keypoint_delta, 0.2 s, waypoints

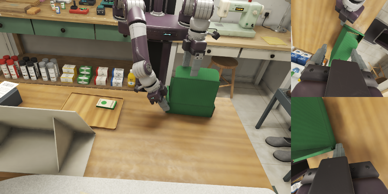R 136 610 695, 54 84 -5, -22 9 -97, 0. L 210 412 721, -1 100 -10, -18 9 98, 80. Base. Camera 1473, 4 62 78, 100 -7 0

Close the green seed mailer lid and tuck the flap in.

R500500500501500504499500496 L501514514500500500500500500 B500500500
